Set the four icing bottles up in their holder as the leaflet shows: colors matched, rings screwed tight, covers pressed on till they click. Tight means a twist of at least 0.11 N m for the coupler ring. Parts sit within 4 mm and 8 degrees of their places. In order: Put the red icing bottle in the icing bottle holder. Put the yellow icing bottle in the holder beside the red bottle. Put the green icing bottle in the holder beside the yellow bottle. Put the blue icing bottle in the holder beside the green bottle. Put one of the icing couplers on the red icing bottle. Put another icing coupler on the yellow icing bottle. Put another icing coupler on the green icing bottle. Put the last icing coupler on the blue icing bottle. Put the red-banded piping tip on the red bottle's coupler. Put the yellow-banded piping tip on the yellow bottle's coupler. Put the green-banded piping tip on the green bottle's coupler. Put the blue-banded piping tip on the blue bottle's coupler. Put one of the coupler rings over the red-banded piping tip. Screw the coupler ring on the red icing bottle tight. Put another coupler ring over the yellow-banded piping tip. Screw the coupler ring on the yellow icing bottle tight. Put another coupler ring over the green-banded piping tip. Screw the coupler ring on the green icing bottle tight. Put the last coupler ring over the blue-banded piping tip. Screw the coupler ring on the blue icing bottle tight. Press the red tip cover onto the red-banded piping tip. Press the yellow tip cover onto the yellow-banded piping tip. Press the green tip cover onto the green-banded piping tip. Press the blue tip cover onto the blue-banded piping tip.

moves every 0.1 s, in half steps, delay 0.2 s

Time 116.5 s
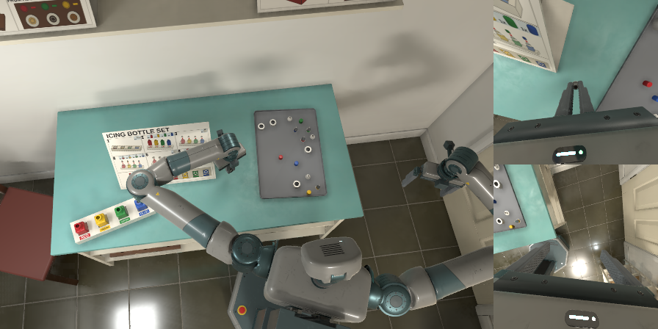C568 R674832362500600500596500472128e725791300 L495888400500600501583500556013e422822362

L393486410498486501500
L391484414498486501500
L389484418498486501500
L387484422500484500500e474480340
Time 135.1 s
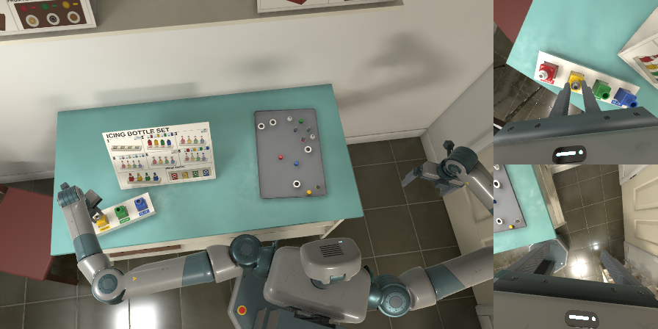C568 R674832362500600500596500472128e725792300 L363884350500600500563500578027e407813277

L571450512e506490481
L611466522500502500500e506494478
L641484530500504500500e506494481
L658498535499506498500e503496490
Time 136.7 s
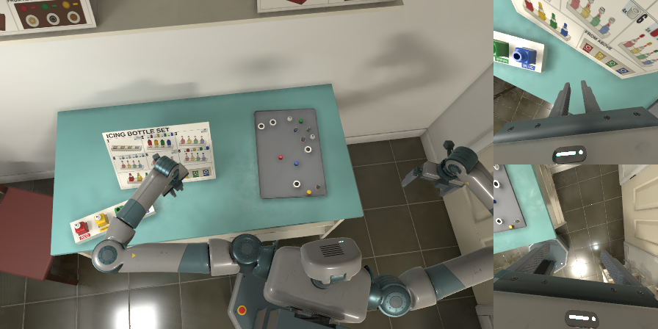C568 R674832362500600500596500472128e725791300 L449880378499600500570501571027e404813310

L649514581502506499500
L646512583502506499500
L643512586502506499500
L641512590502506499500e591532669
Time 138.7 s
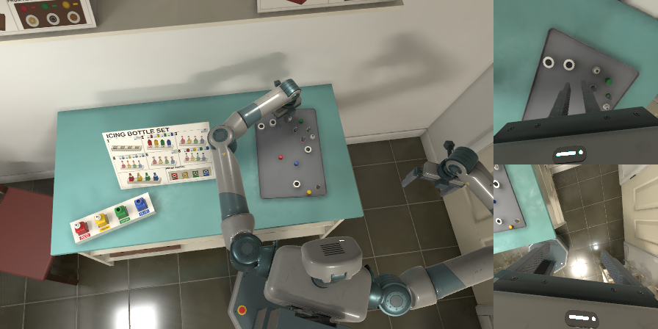C568 R674832362500600500596500472128e725791300 L558892462500600498581501558027e494828408

L515520531
hold
L496504505
hold
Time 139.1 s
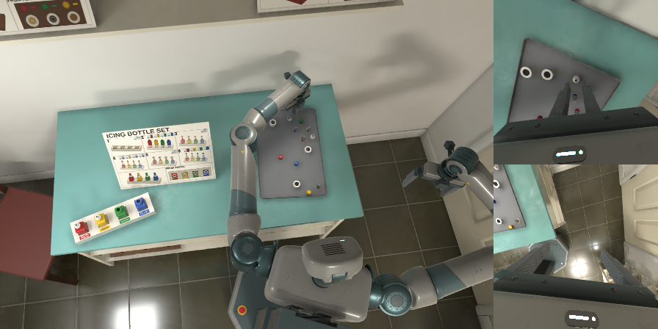C568 R674832362500600500596500472128e725791300 L567895473500600499582501557027e511828409

hold
hold
hold
L496498498
L494498499
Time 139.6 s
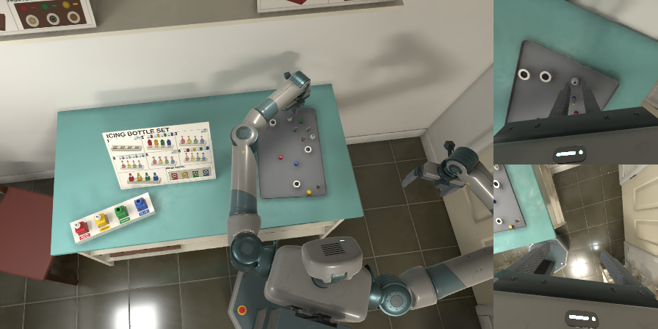C568 R674832362500600500596500472128e725791300 L567896474500600500582500557027e511828409

hold
hold
hold
L496512495
L497526492
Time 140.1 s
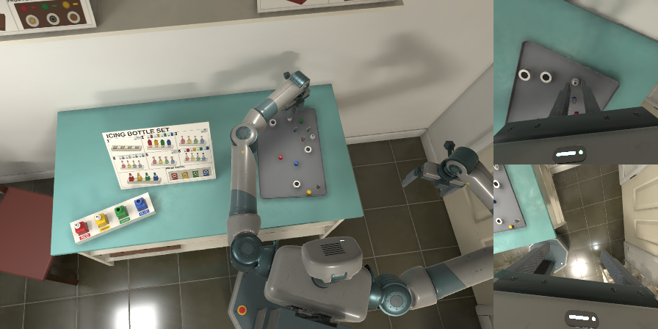C568 R674832362500600500596500472128e725791300 L567896474500600500582500557027e511828409

L497538492
L498542494
L498536497
L499524498
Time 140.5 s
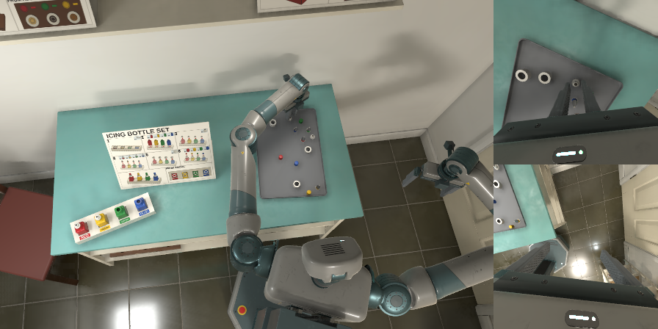C568 R674832362500600500596500472128e725791300 L567900473500600500582500557027e510830409

L499512498
hold
hold
L498498497500500500473
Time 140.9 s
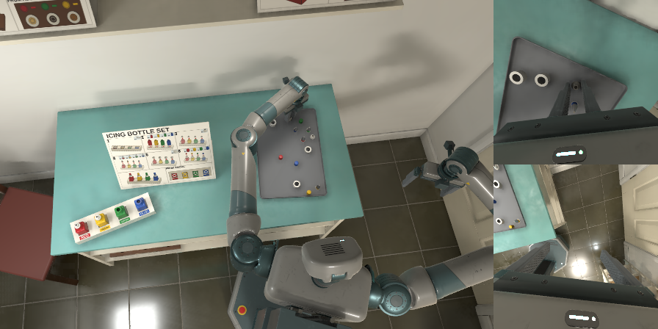C568 R674832362500600500596500472128e725791300 L567905474500600500582500557027e511833409

hold
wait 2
L499494498
L498480497
L495464494
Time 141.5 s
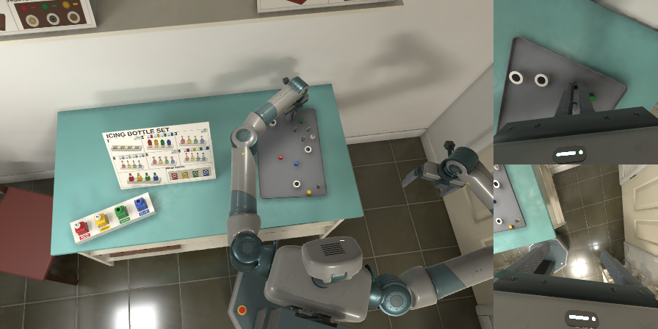C568 R674832362500600500596500472128e725791300 L567905473500600500582500557013e511833409

L479446475
L463438453
L440444425
L424456404
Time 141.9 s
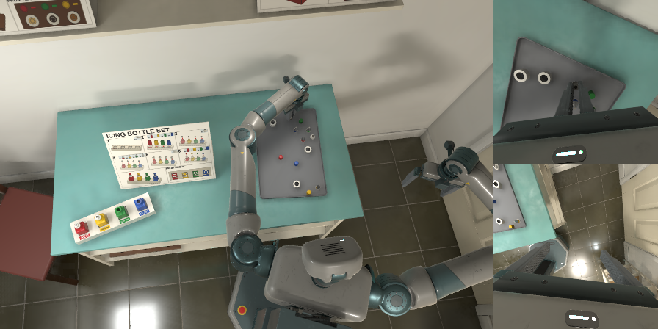C568 R674832362500600500596500472128e725791300 L566900472500600500582500557013e508831409

L411470394
L406478390
L403484390
L402486391
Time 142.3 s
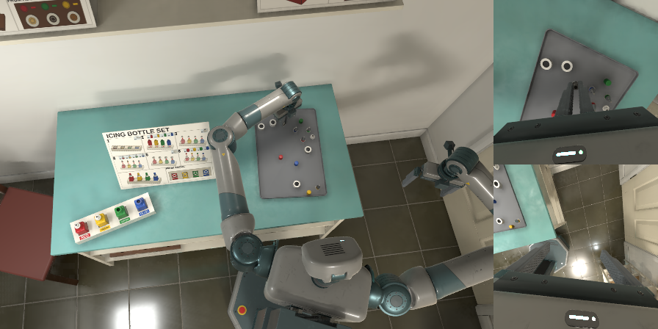C568 R674832362500600500596500472128e725791300 L553892456500600502582499557013e481828405

L400488392
L398486396
L398486399
L395484401
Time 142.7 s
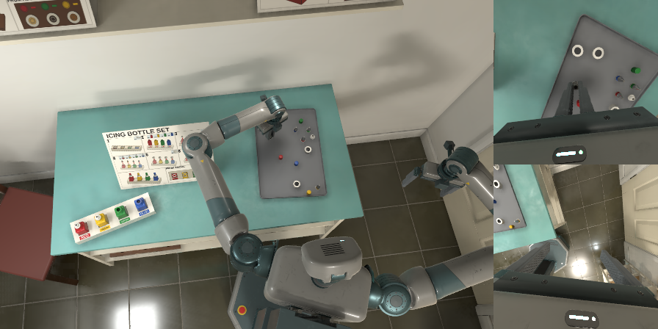C568 R674832362500600500596500472128e725792300 L539890441500600501582499557013e464828398

L391486404
L390486405
L389486408
L387484412
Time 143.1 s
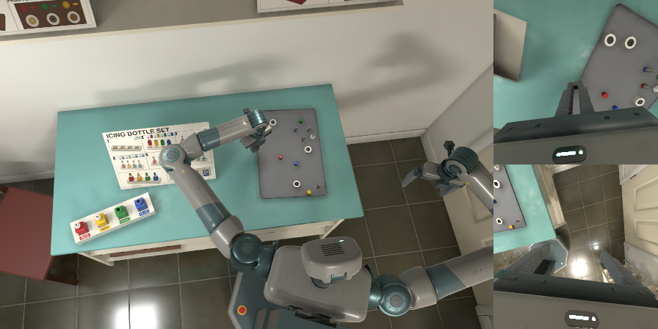C568 R674832362500600500596500472128e725792300 L519887422500600501582499557013e440827382

L384484414
L383484415
L382486418
L380486422
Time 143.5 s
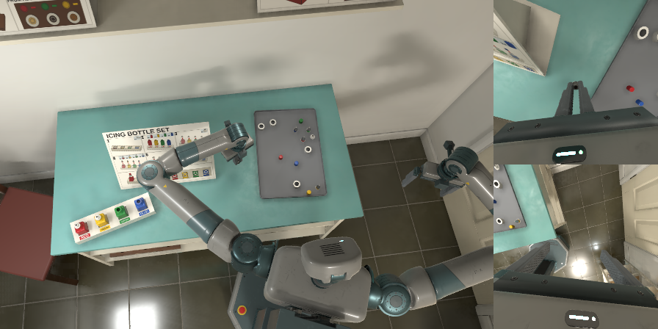C568 R674832362500600500596500472128e725792300 L502885409500600501582499557013e427824369

L380484425
L376484427
L376484430
L376484433e460474355
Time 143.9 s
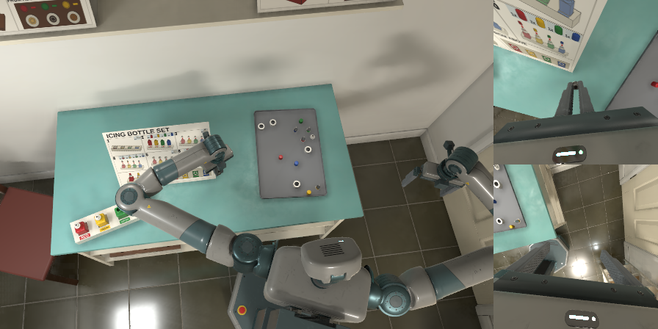C568 R674832362500600500596500472128e725792300 L482883396501600500582499557013e413820346

L374484437e471476357
L373484440e480484363
L370486442
L370486445
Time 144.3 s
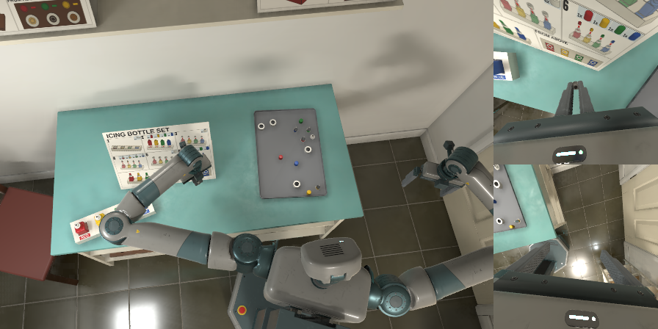C568 R674832362500600500596500472128e725791300 L461880385501600500582499557013e405815320

L368484449
L366484450e506492404
L365484453
L365484456
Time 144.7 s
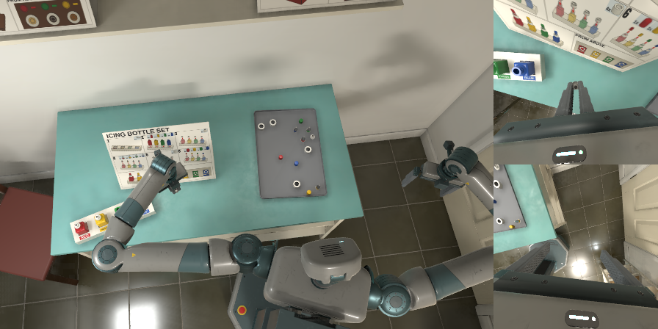C568 R674832362500600500596500472128e725792300 L438878376501600500582499557013e404812298

L365486458
L364484461e508498454
L364484464e506502468
L365486468
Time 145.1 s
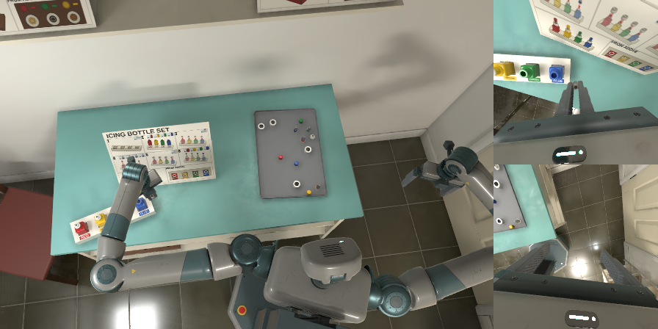C568 R674832362500600500596500472128e725791300 L415876369501600500582499557013e406810284

L373490472
L388496476
L416506485
L446514490
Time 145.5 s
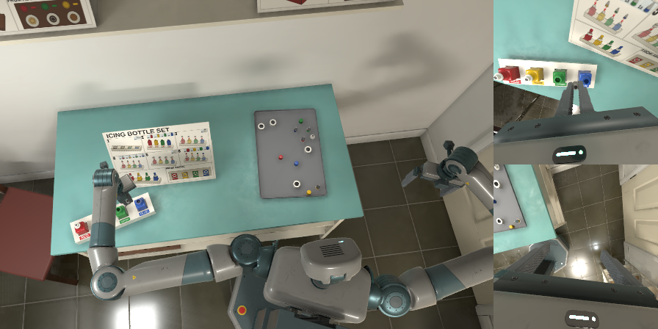C568 R674832362500600500596500472128e725791300 L392874363501600500582499557013e406810280

L474512495
L490506497
hold
hold
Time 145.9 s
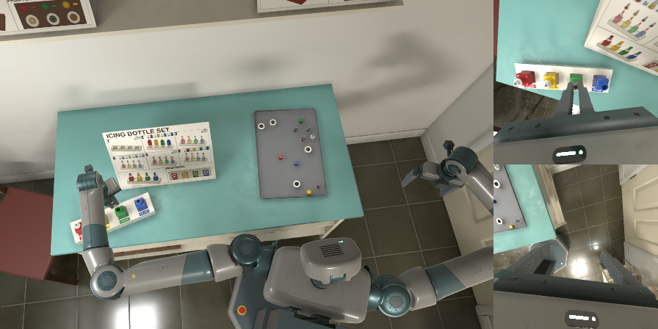C568 R674832362500600500596500472128e725791300 L381876361501600500582499557013e406810280

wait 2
L503498498e500506500
L504498499e500506500
L504496499e500504500
Le500502500
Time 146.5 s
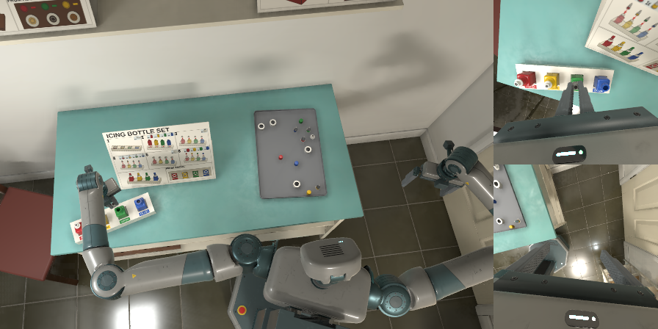C568 R674832362500600500596500472128e725792300 L380876361500600500582500557013e406810280

hold
hold
L507508490
L513518480
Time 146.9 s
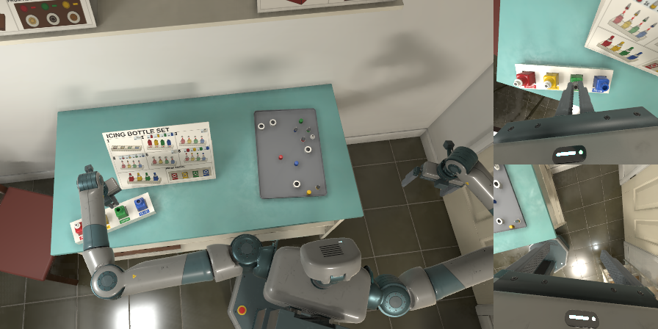C568 R674832362500600500596500472128e725792300 L381876361500600500582500557013e406811280

L515524479
L511522482
L507518490
L504516495
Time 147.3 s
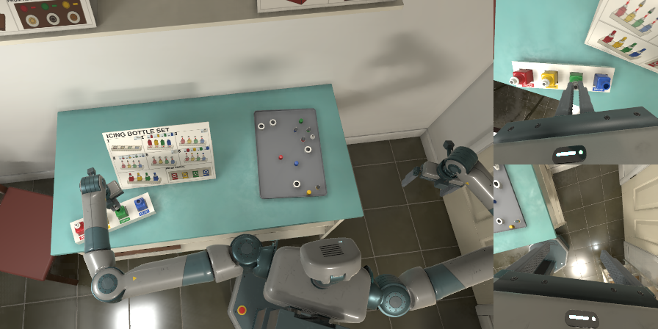C568 R674832362500600500596500472128e725792300 L382879359500600500582500557013e407811278

L502516496
L502516496
L500510497
hold
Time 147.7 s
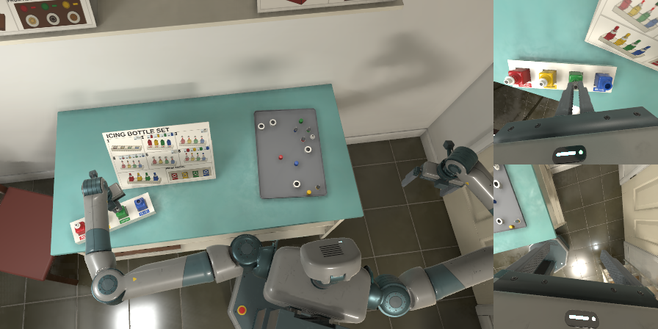C568 R674832362500600500596500472128e725792300 L383883358500600500582500557013e407812277

hold
L502500499500500500514
hold
hold
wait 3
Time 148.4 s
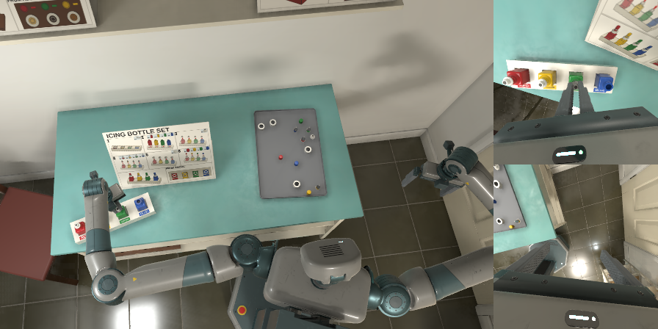C568 R674832362500600500596500472128e725792300 L383884358500600500582500558013e407812277

L500494497
L502480496
L506464498e500498500
L524450505
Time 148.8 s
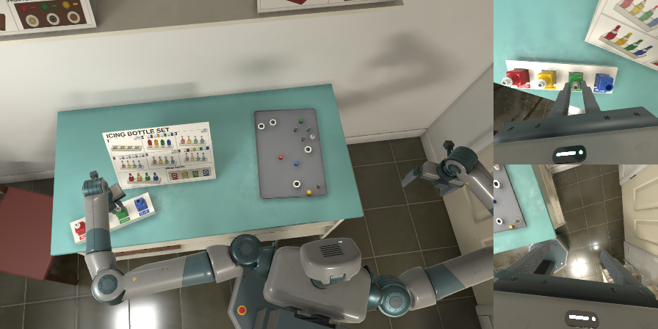C568 R674832362500600500596500472128e725792300 L383884358500600500582500557027e407812277

L550446513
L588458525
L622476534e495496521
L647494543e492502533
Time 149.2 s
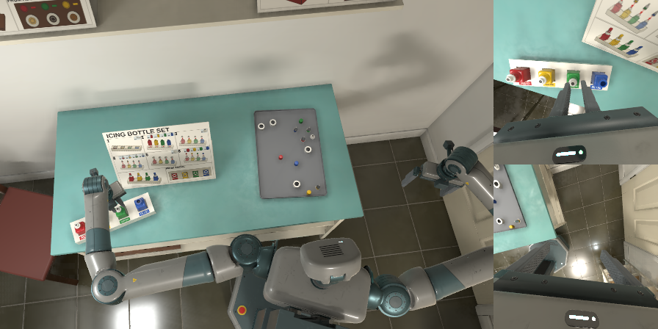C568 R673832362500600500596500472128e725792300 L386877359500600500582500558027e407811277

L657504548e490504550
L660510548e489504566
L661514550e488506581
L661514553e488512598
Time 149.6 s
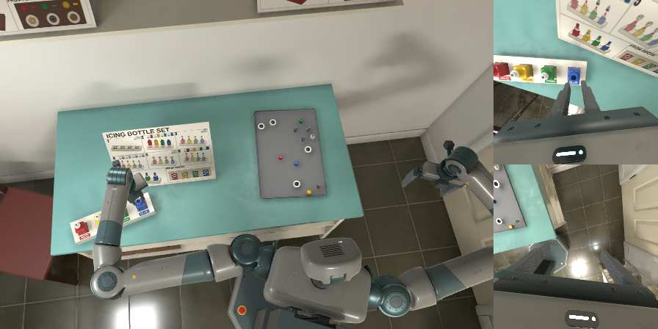C568 R674832362500600500596500472128e725791300 L408875366499600500582500557027e406810281

L660514555e491512616
L660514555e495518628
L659514557
L659514557
